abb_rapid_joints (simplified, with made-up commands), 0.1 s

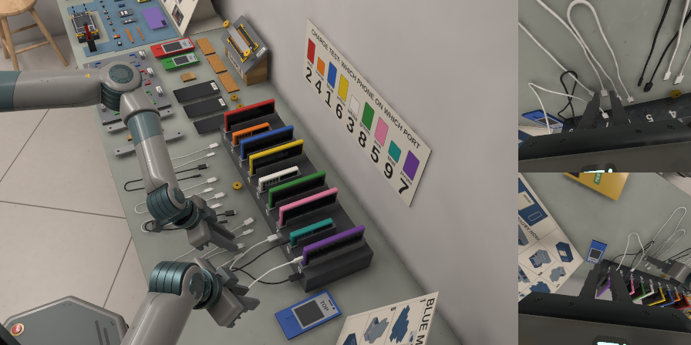R joints 96 75 -97 125 -110 62 -140, 593 -374 210, 51 14 -85, -26 96 0, 25. L joints 80 2 -106 93 -135 74 -85, 643 -125 36, 53 -8 -84, 15 99 0, 24. Torso joints 741. Base. Camera 435 -801 1122, 26 60 -75, 92 -40 0
T_ROB_R: MoveAbsJ [95.6,74.5,-97.3,124.6,-109.9,61.8,-139.9], v10, fine, tool0;
T_ROB_R: g_MoveTo 24.8;
T_ROB_L: MoveAbsJ [80.0,1.9,-106.1,92.7,-135.4,74.1,-85.3], v10, fine, tool0;
T_ROB_L: g_MoveTo 24.0;
Set_torso [741.1];
Set_base [0.0,0.0,0.0];

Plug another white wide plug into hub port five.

T_ROB_L: MoveAbsJ [80.3,1.8,-105.9,92.2,-134.9,73.9,-85.9], v40, fine, tool0;
